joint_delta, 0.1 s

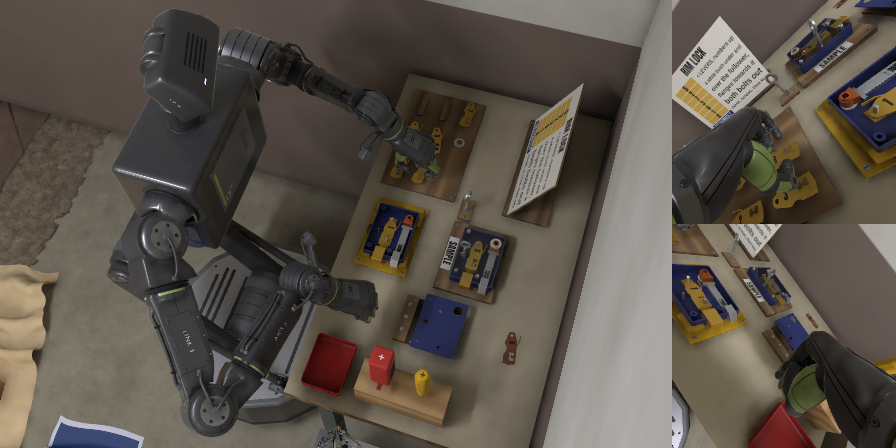R joints 50 49 -77 132 28 -73 59, 375 -105 91, 0 -1 -100, 91 41 -1, 0, tips 21 44 80, 18 47 124, 6 44 74, -10 40 66, -22 39 60. L joints -12 36 -4 124 21 -68 21, 389 282 30, 4 0 -100, -100 5 -4, 20, tips 17 -23 106, 17 -71 108, 6 -43 74, -10 -40 66, -21 -39 60. Torso joints 443. Base. Camera 669 -725 1755, -22 42 -88, 94 33 -7

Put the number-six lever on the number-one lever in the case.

Rt500500500i500501501m500500500r500500500l500500500 L503499497495499500499501t500500500i500501500m500500500r500500500l500500500 B500500500
